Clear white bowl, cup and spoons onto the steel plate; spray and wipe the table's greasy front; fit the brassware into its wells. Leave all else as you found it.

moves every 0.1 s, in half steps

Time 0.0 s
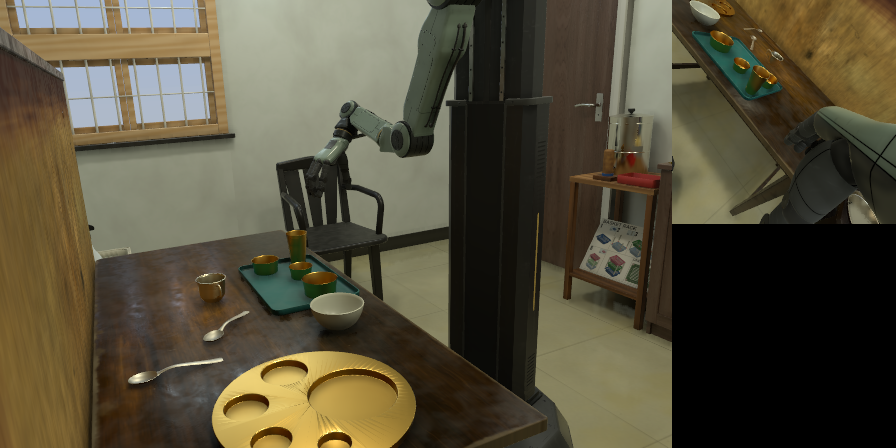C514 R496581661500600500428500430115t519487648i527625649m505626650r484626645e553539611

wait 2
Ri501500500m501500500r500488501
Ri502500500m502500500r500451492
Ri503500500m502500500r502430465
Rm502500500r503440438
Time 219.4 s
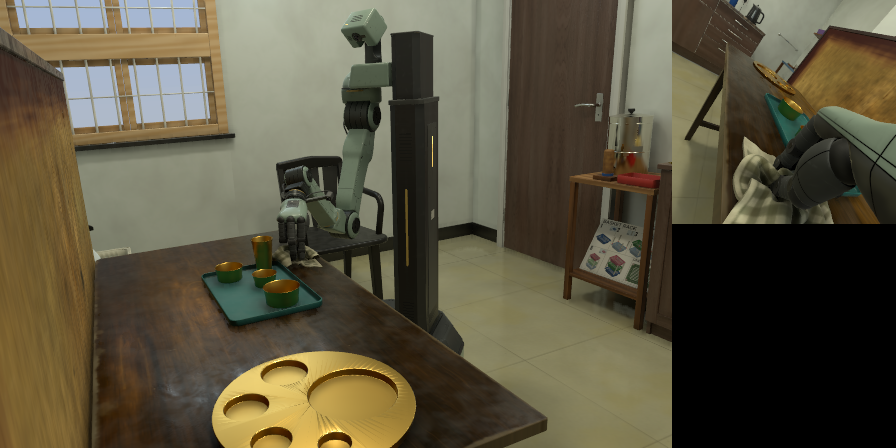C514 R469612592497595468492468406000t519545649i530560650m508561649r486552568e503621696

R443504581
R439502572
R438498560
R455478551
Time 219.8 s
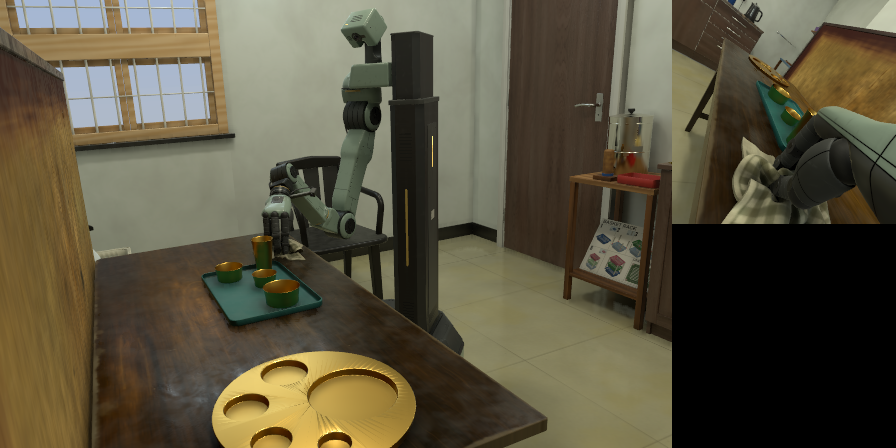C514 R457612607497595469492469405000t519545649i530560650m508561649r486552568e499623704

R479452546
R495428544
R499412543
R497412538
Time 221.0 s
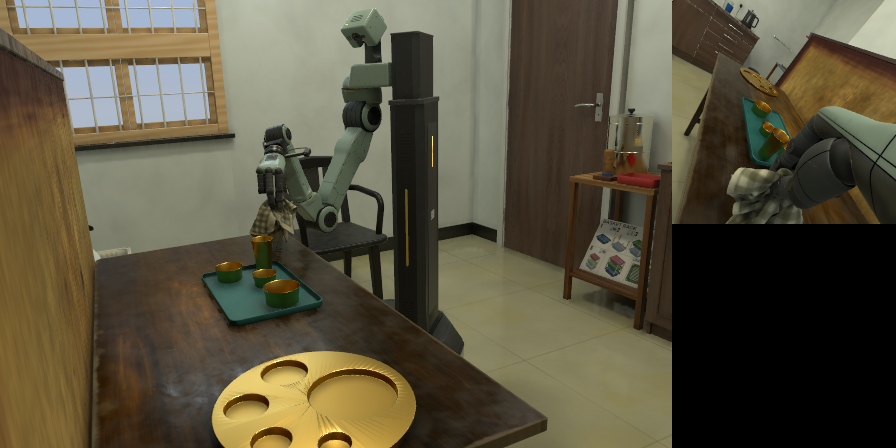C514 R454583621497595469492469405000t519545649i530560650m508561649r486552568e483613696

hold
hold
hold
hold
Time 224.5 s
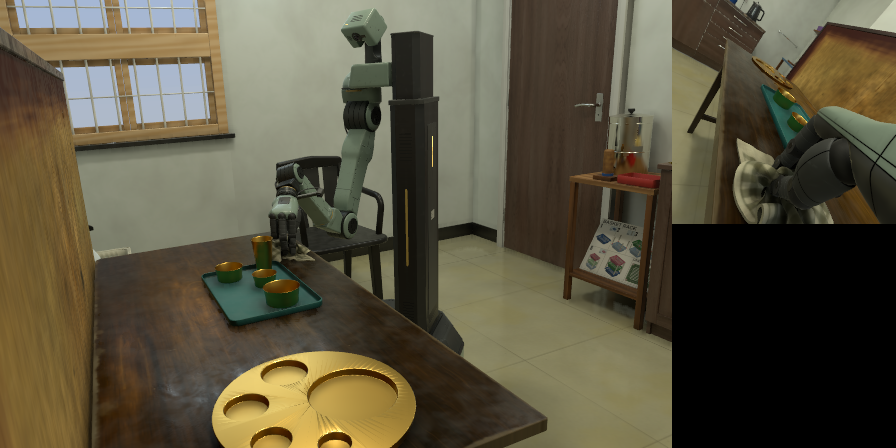C514 R465612599497595470492469405000t519545649i530560650m508561649r486552568e501622700

R538506418
R538508418
R538506418
R538506418
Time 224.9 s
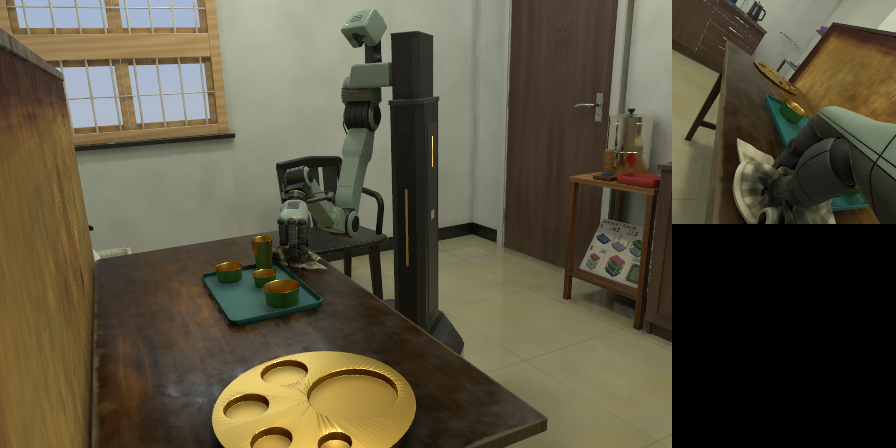C514 R473612581497595470492470405000t519545649i530560650m508561649r486552568e502618690

R539508417
R539506417
R538506418
R538508418
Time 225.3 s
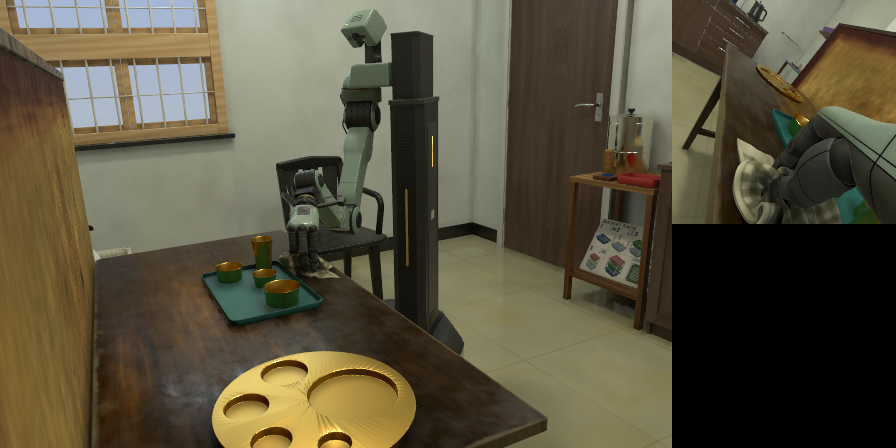C514 R481612563497595470492470405000t519545649i530560650m508561649r486552568e505612679

R538508418
R538506418
R538506418
R538506418
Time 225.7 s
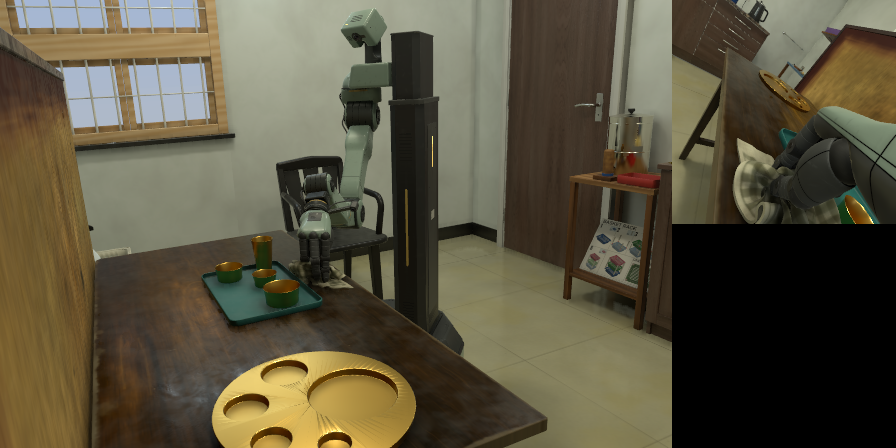C514 R489612545497595470492470405000t519545649i530560650m508561649r486552568e507603667

R538508418
R537508419
R534506428
R528506444
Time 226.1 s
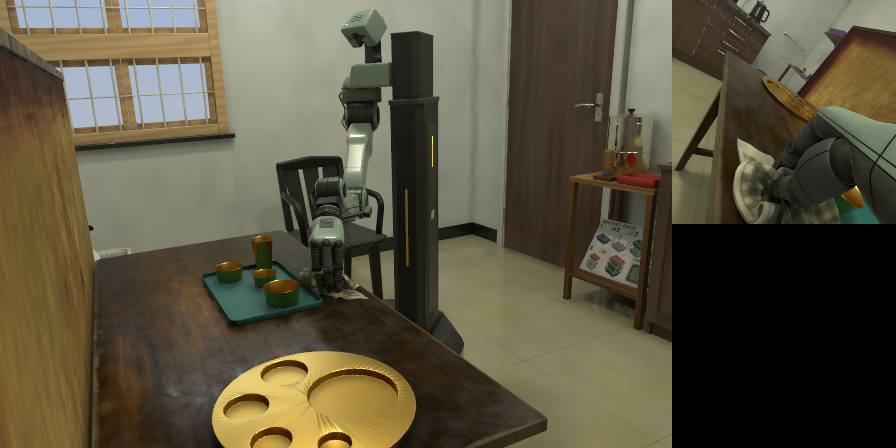C514 R497612528497595470492470405000t519545649i530560650m508561649r486552568e511592656

hold
R496506504
R483508536
R471506560
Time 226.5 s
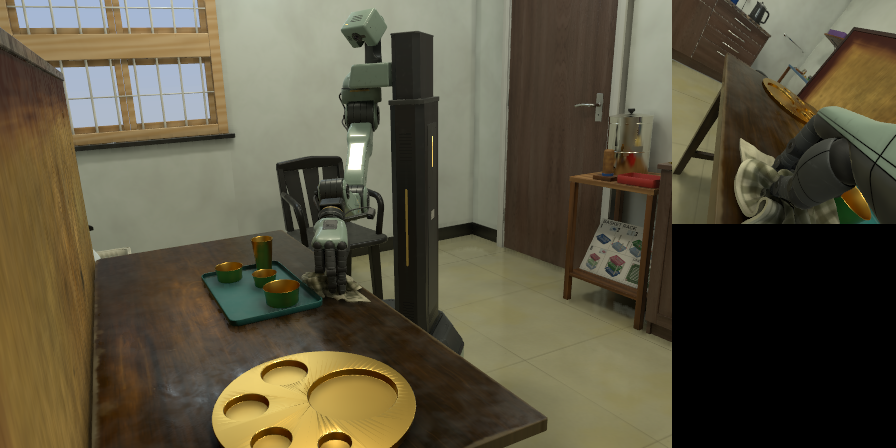C514 R498612528497595469492469405000t519545649i530560650m508561649r486552568e511592656

R463506575
R460506581
R459506582
R462506582
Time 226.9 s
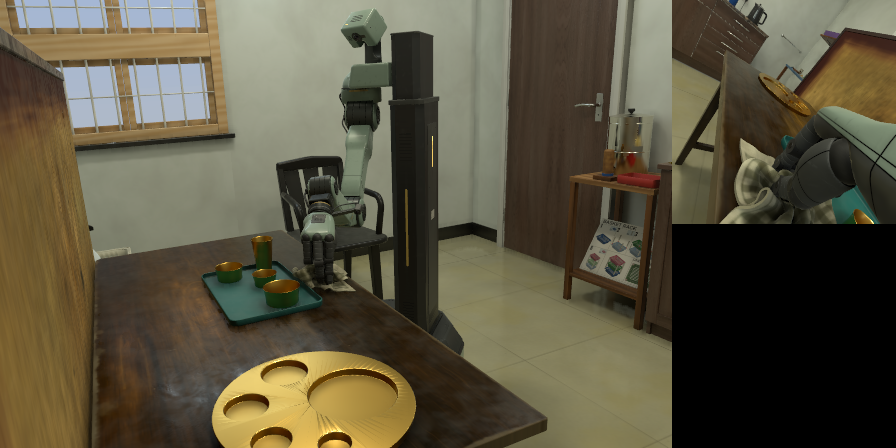C514 R490612545497595468492468406000t519545649i530560650m508561649r486552568e508604668

R462506582
R461506583
R461506583
R460506581
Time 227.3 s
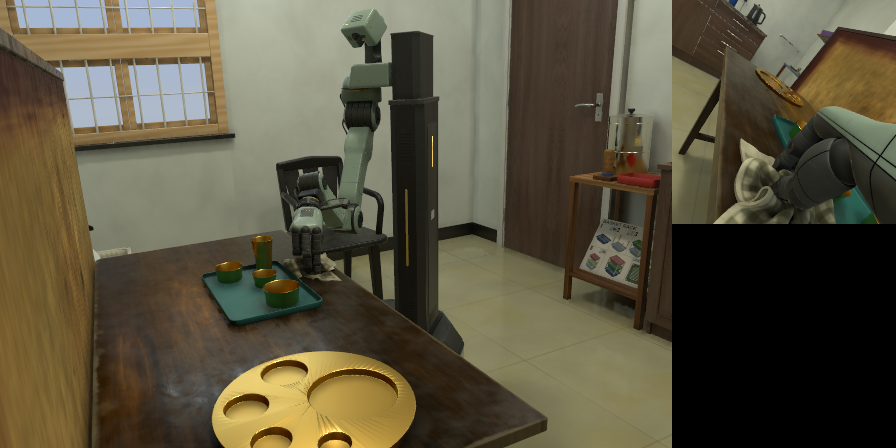C514 R482612563497595468492468406000t519545649i530560650m508561649r486552568e505612680

R459506582
R461506583
R462506582
R462506582
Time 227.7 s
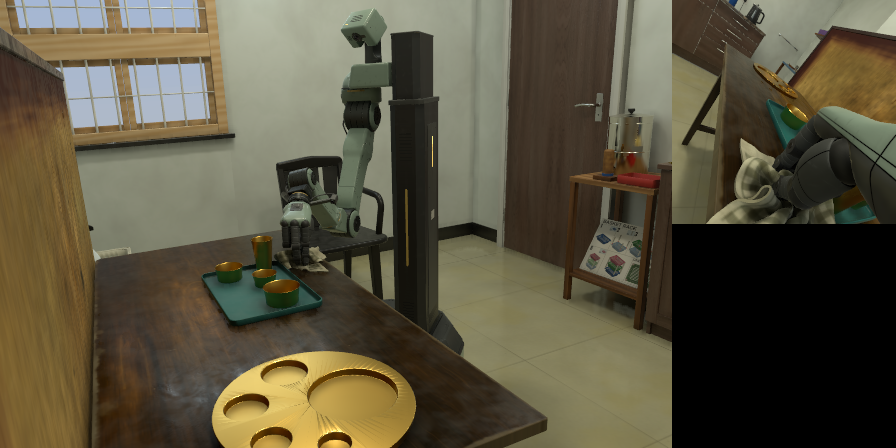C514 R473612581497595468492468406000t519545649i530560650m508561649r486552568e503618691

R461506583
R461506583
R462506579
R464506573
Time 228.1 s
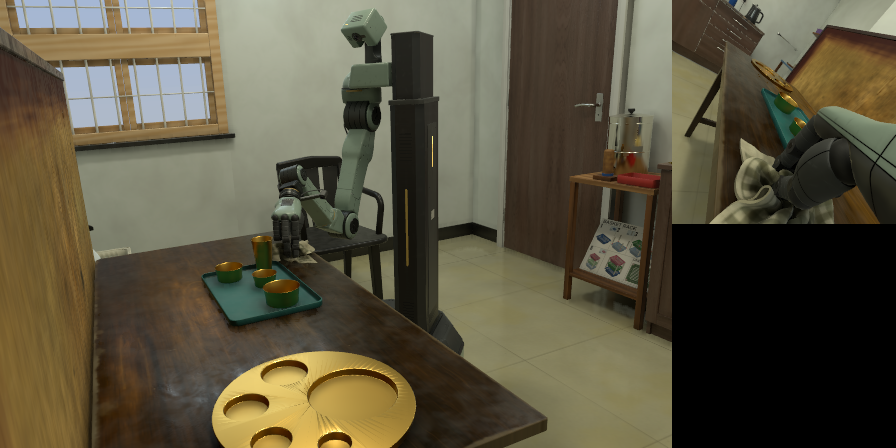C514 R465612599497595468492468406000t519545649i530560650m508561649r486552568e501622701

R472506559
R483506536
R497506500
R514506467
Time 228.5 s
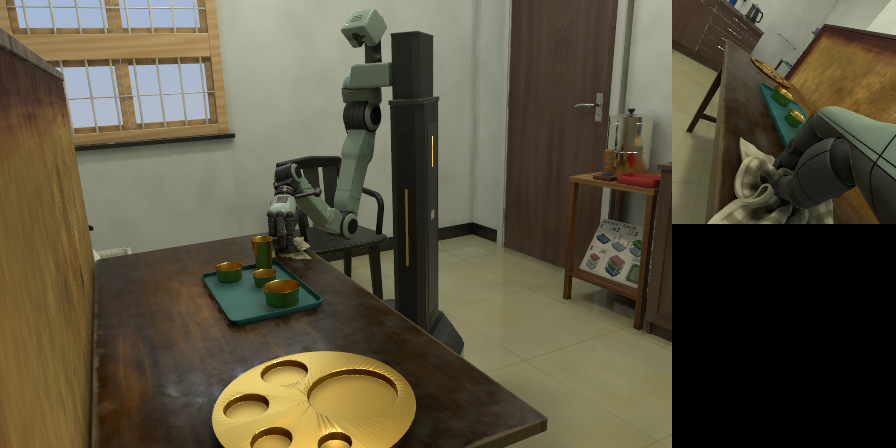C514 R462612606497595469492468405000t519545649i530560650m508561649r486552568e501623704

R526506440
R533506424
R537506419
R538506418
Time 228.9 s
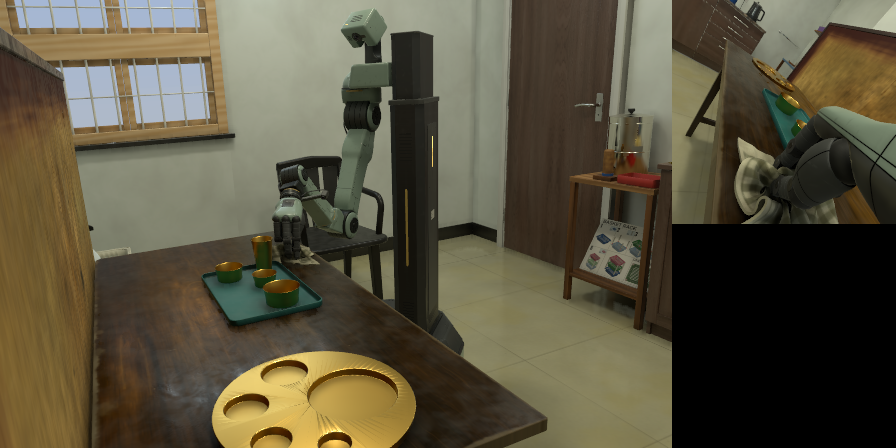C514 R468612591497595470492469405000t519545649i530560650m508561649r486552568e501620696

R538506418
R538506418
R539506417
R539506417
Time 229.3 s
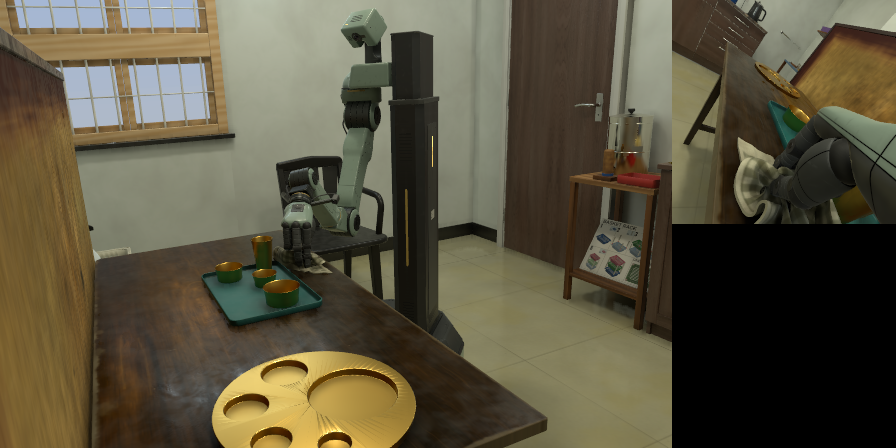C514 R476612573497595470492470405000t519545649i530560650m508561649r486552568e503615685

R538506418
R537506419
R538506418
R538506418
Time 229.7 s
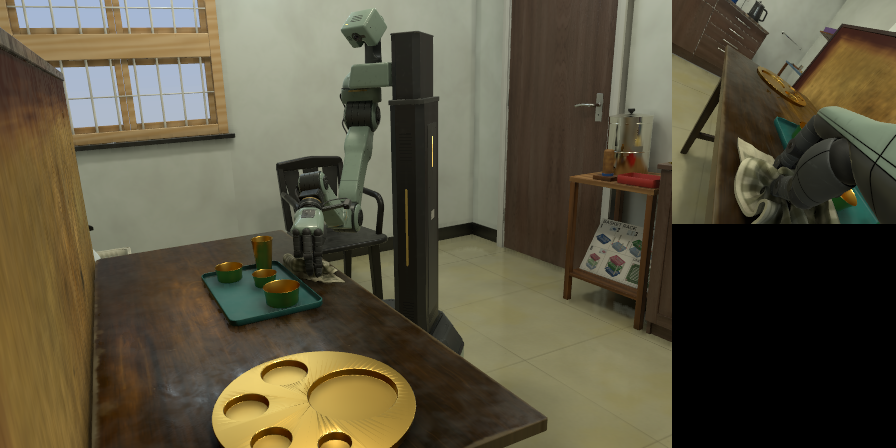C514 R485612555497595470492470405000t519545649i530560650m508561649r486552568e506608673

R538506418
R538506418
R538506418
R538506421
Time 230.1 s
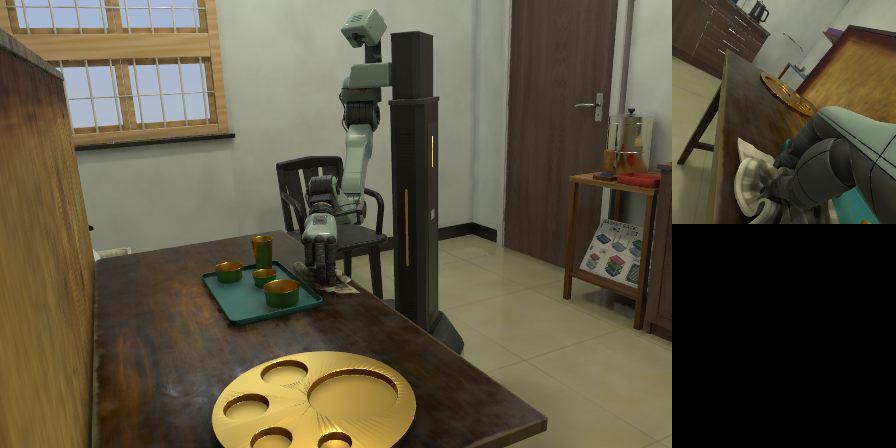C514 R493612537497595470492470405000t519545649i530560650m508561649r486552568e509598662

R534506428
R529506440
R517506467
R500506497
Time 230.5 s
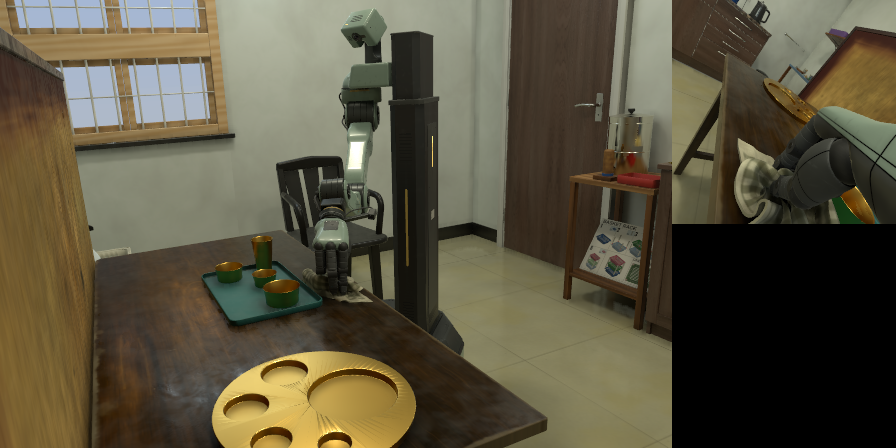C514 R499612525497595470492470405000t519545649i530560650m508561649r486552568e511589653

R484506532
R471506558
R464506573
R462506579
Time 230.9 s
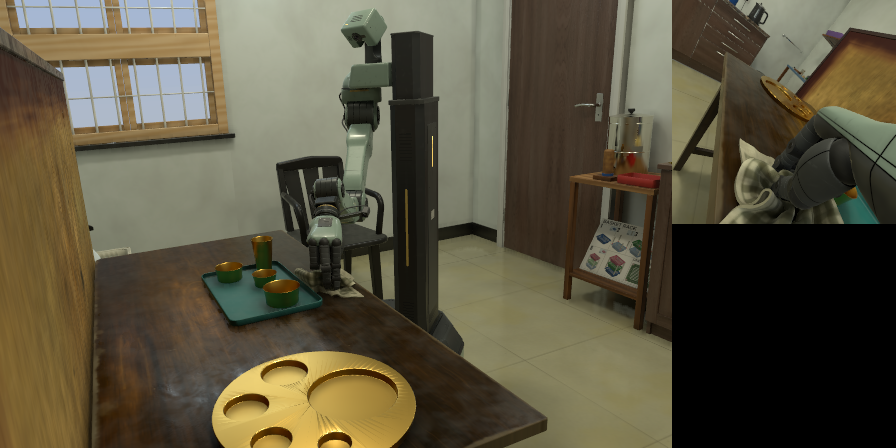C514 R494612535497595469492468405000t519545649i530560650m508561649r486552568e509598661

R460506581
R461506583
R461506583
R465506576
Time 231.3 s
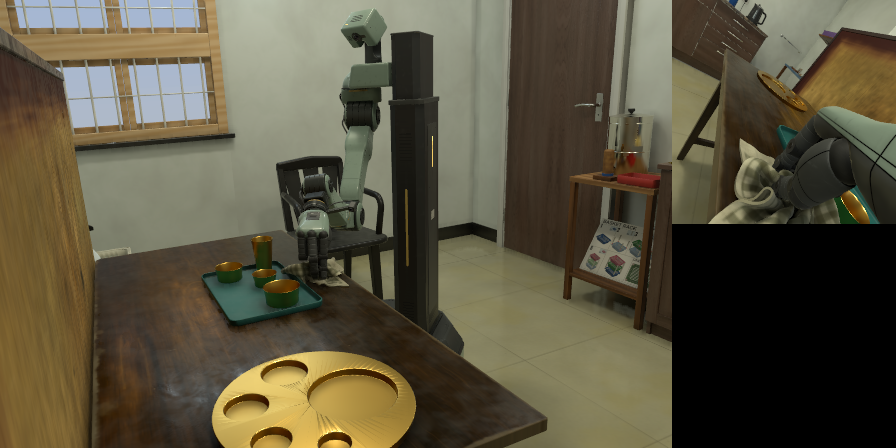C514 R486612553497595468492468406000t519545649i530560650m508561649r486552568e506608673

R478506547
R489506517
hold
hold
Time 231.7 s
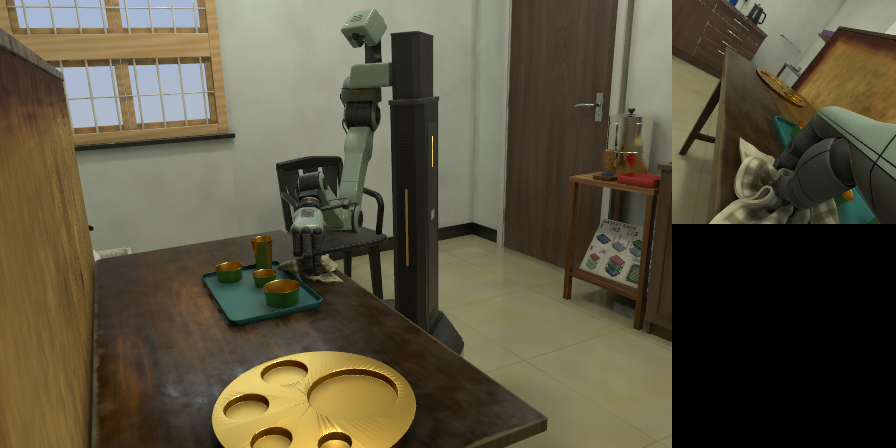C514 R483612559497595469492468405000t519545649i530560650m508561649r486552568e505611677

R483506536
R467506571
R461506583
R461506583
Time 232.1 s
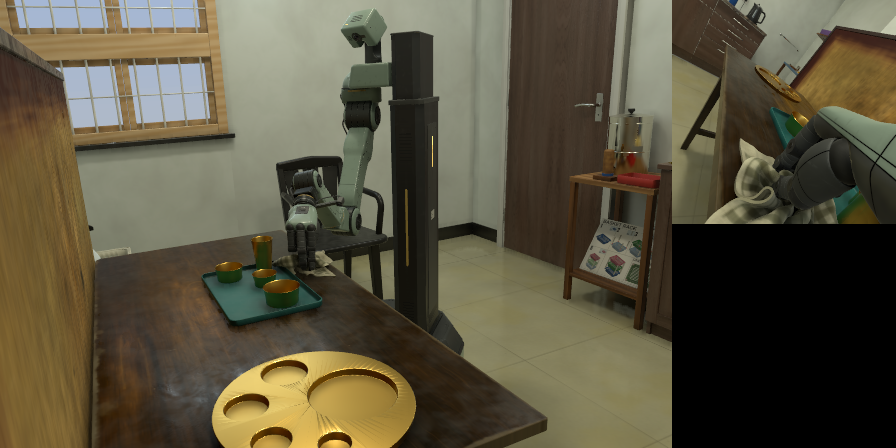C514 R478612571497595468492468406000t519545649i530560650m508561649r486552568e504615685

R460506581
R460506581
R461506583
R461506583
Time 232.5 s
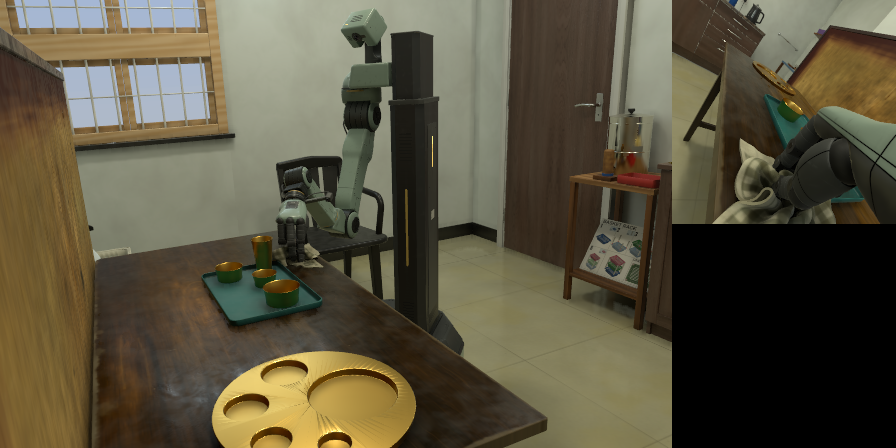C514 R469612589497595468492468406000t519545649i530560650m508561649r486552568e502620695

R461506583
R462504582
R467494576
R476480570
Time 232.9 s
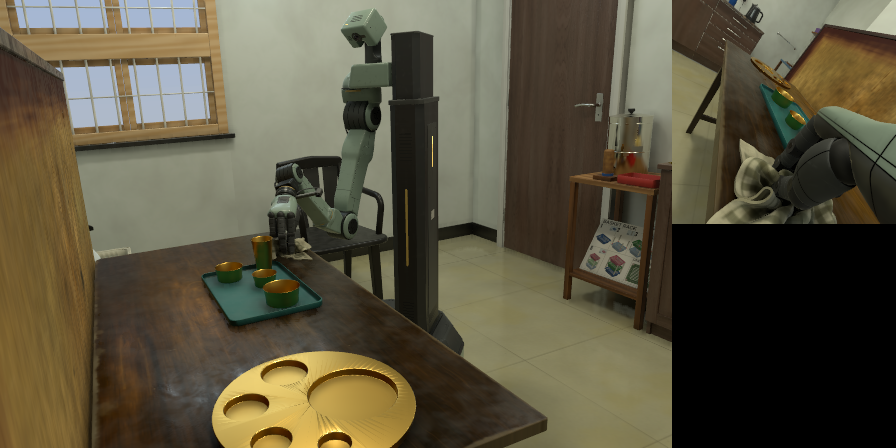C514 R462612607497595468492468406000t519545649i530560650m508561649r486552568e501623705

R485454563
R491430557
R481418556
R468418555
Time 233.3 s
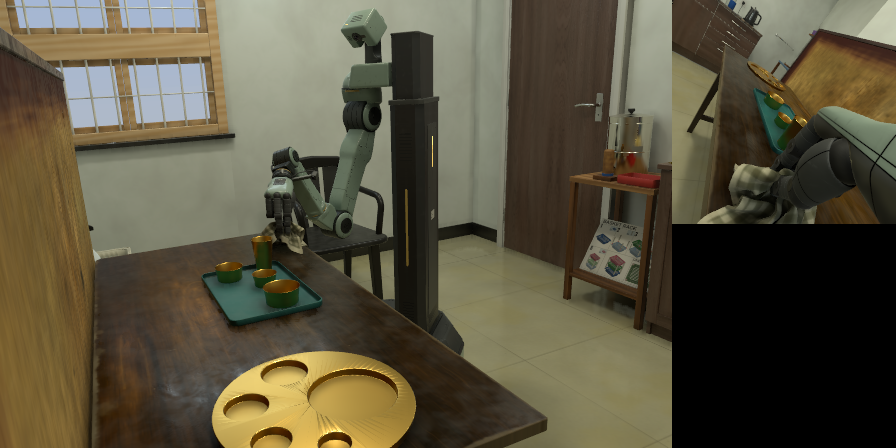C514 R458599620497595469492468406000t519545649i530560650m508561649r486552568e494622704

R462426549
R465434544
R473450532
R482468522
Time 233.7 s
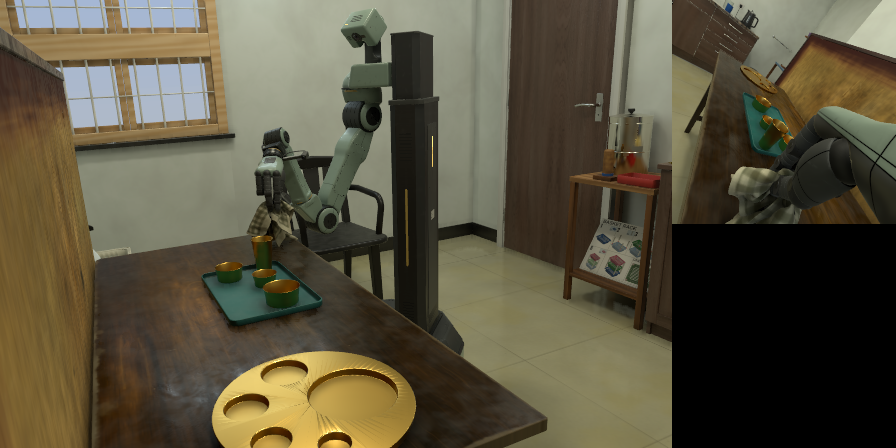C514 R451585629497595469492469405000t519545649i530560650m508561649r486552568e482615701

R490484510
R497494503
hold
hold
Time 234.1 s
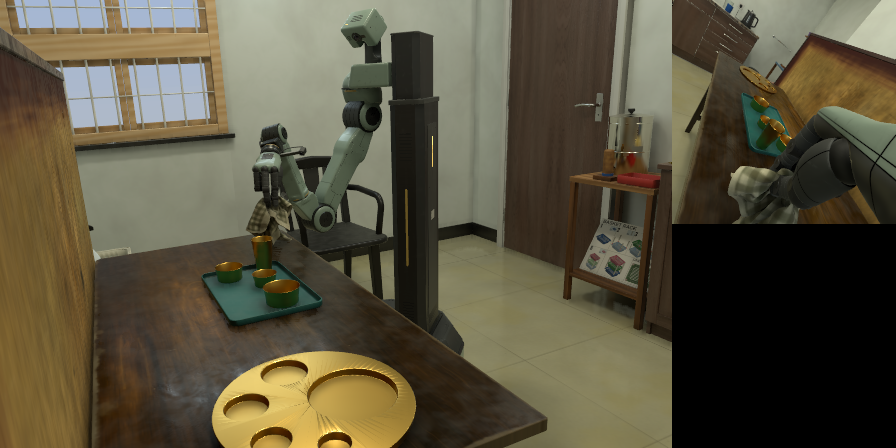C514 R450583630497595469492469405000t519545649i530560650m508561649r486552568e480614701

hold
hold
hold
hold
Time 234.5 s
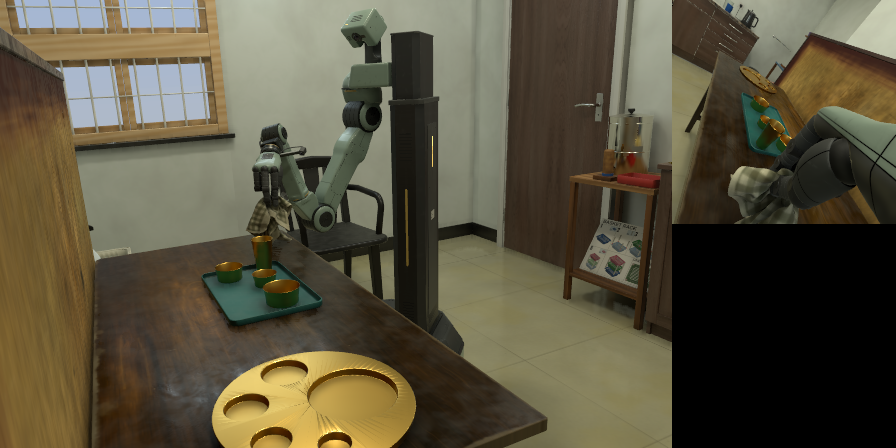C514 R450583630497595469492469405000t519545649i530560650m508561649r486552568e480614701

hold
hold
hold
hold
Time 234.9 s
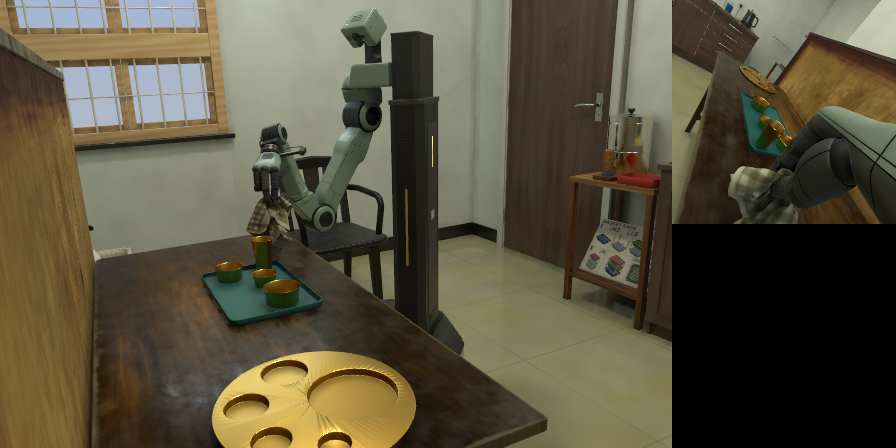C514 R450583630497595469492469405000t519545649i530560650m508561649r486552568e480614701

hold
hold
hold
hold
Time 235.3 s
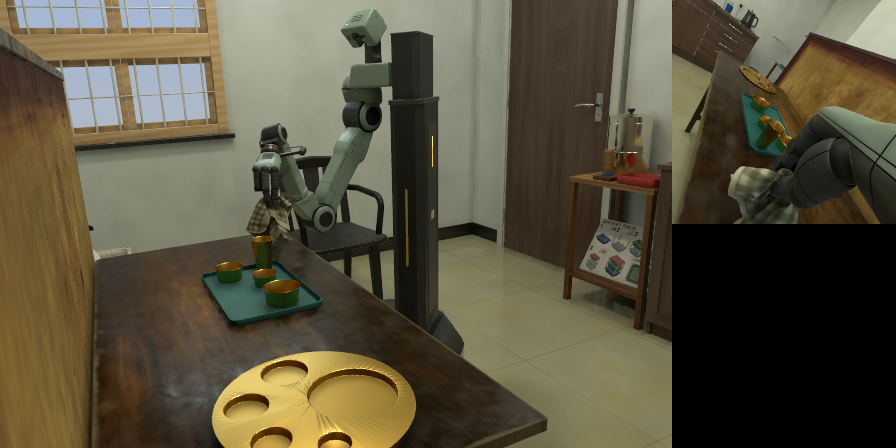C514 R450583630497595469492469405000t519545649i530560650m508561649r486552568e480614701

hold
hold
hold
hold
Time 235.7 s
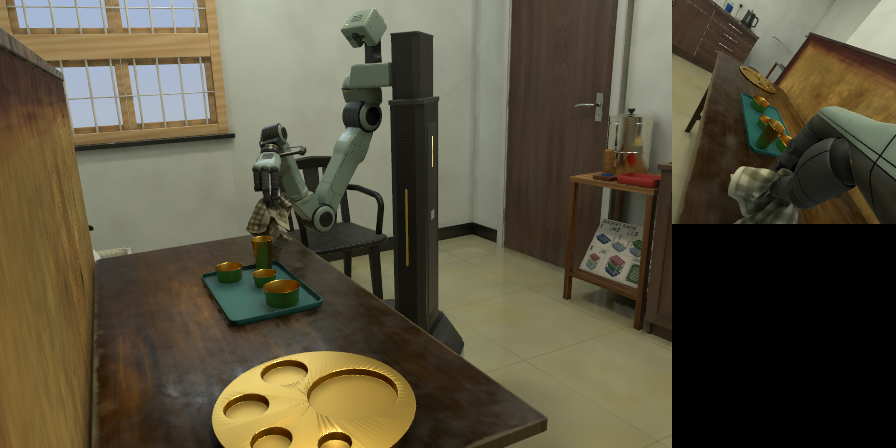C514 R450583630497595469492469405000t519545649i530560650m508561649r486552568e480614701

hold
hold
hold
hold
hold
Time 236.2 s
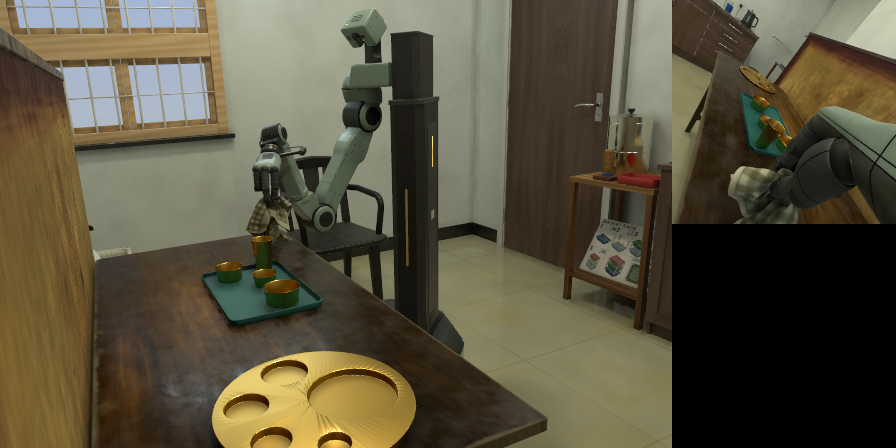C514 R450583630497595469492469405000t519545649i530560650m508561649r486552568e480614701

R486502498500502500500
R469506495500504500500
R449512491501506499500
R430518487504508498500
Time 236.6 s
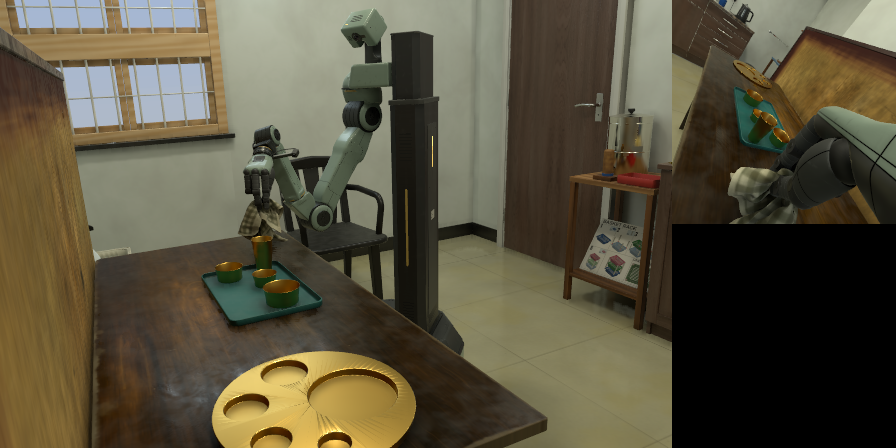C514 R441585628497596471488470405000t519545649i530560650m508561649r486552568e478613701

R417520483503508500500
R414522483503510500500
R422530484504510501500
R434538485503510503500
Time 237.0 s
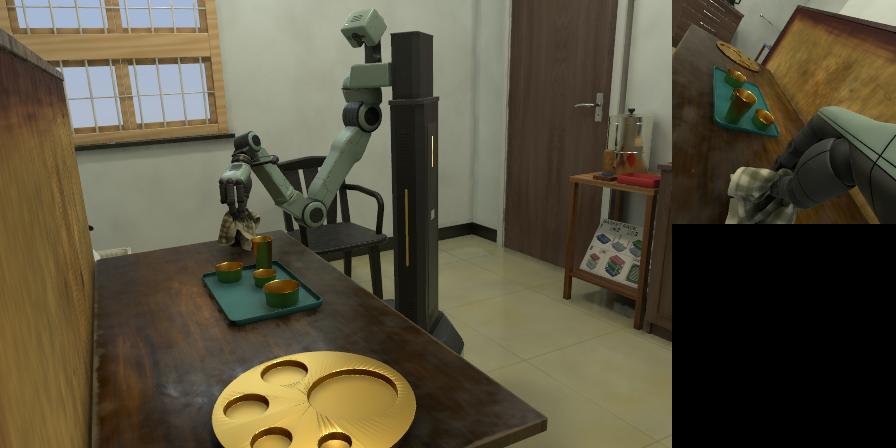C514 R423591625496596474482474405000t519545649i530560650m508561649r486552568e472610700

R451546488501508501500
R466550490501508501500
R476554494501508501500
R483556495501506501500
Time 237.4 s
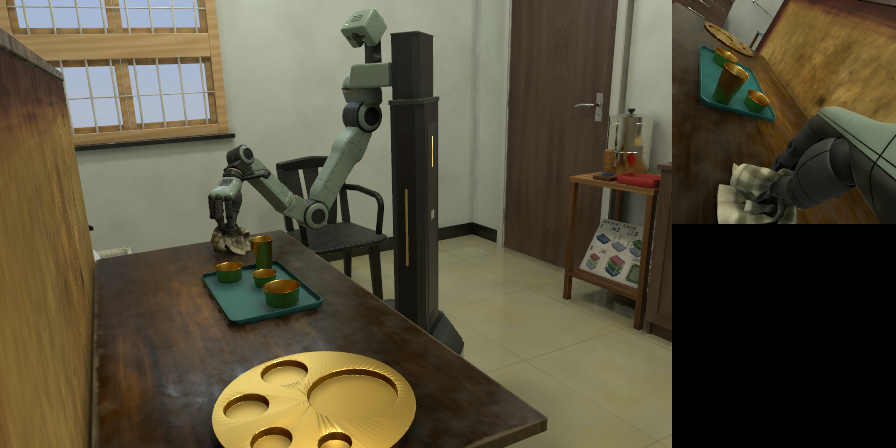C514 R416602623495597476477475406000t519545649i530560650m508561649r486552568e474611702

R488548495501506501500
R493534496
R497516497501502501500
hold
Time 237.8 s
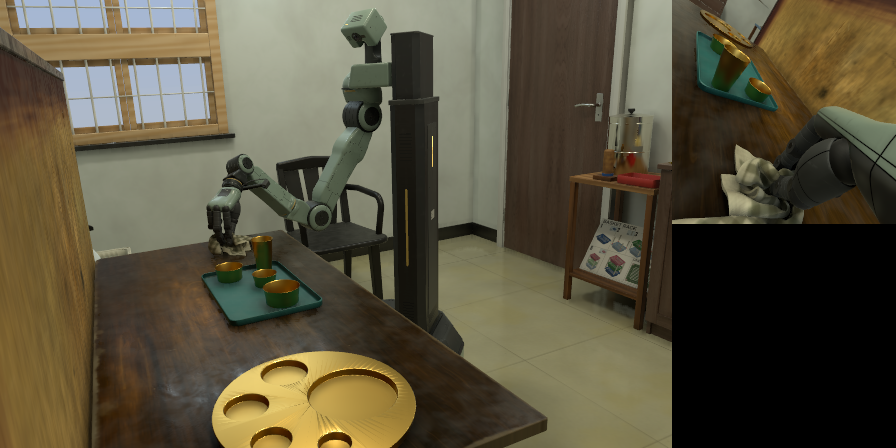C514 R414609622494597477475476406000t519545649i530560650m508561649r486552568e477613703

R500500500
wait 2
Rt505538483i496482492m498485492
Rt503521492i500498499m499500498r500499502
Rt501484501i503528503m500521502r501497507
Rt501460501i502549501m501544502r500498508
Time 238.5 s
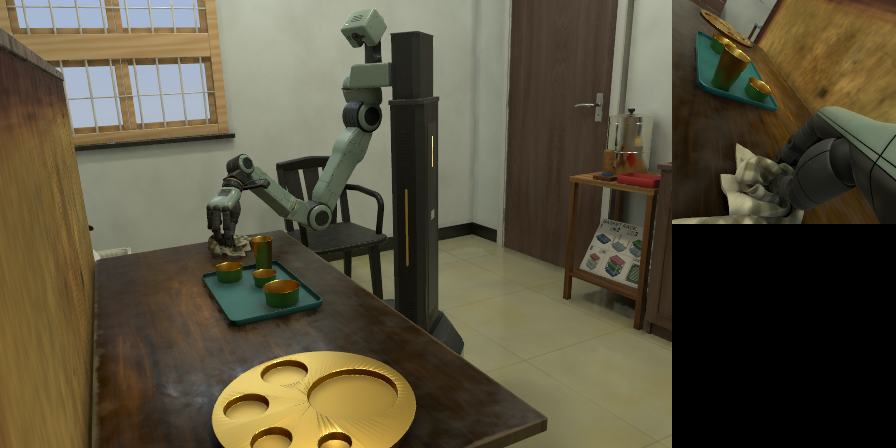C514 R414609622493597477475476406012t520542649i532574653m508573650r486550572e477613703

Rt500450500i500547498m500541501r500499507
Rt500467498i498526497m500524499r500499506
Rt500483496i499509497m500512498
Rt500492497i500502499
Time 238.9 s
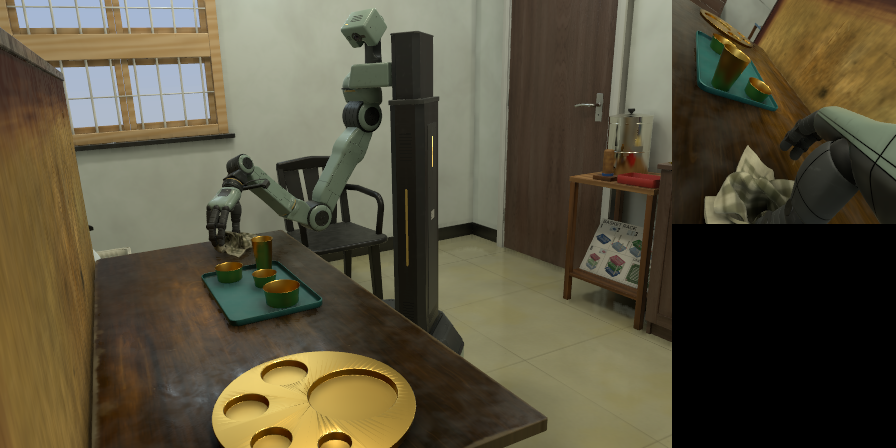C514 R414609622493597477475476406092t520499648i530611650m508609650r486548579e477613703

Ri500501500
hold
R500498500t500500501
R500488500t500501501
